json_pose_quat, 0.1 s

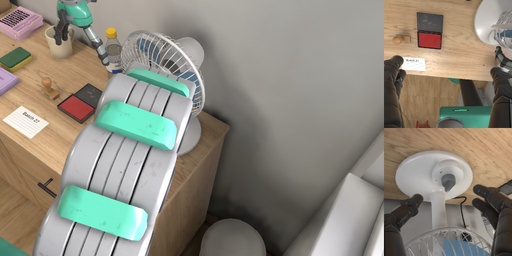R 581 -11 103, 49 29 -82, -39 92 10, 75, tips 0 -47 146, 12 45 147, -12 45 147. L 591 218 296, 0 0 -100, -7 -100 0, 126, tips 0 75 145, 12 -74 147, -12 -74 147. Camera 54 -341 923, 57 24 -79, 47 -88 7
{"right": {"position": [0.581, -0.011, 0.103], "rotation": [0.281, -0.176, 0.938, 0.104], "gripper": 0.075, "thumb": [0.000, -0.047, 0.146], "index": [0.012, 0.045, 0.147], "middle": [-0.012, 0.045, 0.147]}, "left": {"position": [0.591, 0.218, 0.296], "rotation": [0.001, -0.999, 0.033, 0.000], "gripper": 0.126, "thumb": [0.000, 0.075, 0.145], "index": [0.012, -0.074, 0.147], "middle": [-0.012, -0.074, 0.147]}}

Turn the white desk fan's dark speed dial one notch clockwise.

{"right": {"position": [0.583, -0.007, 0.098], "rotation": [0.284, -0.175, 0.937, 0.106], "index": [0.012, 0.046, 0.147], "middle": [-0.012, 0.046, 0.147]}, "left": {"rotation": [0.000, -0.999, 0.033, 0.000]}}
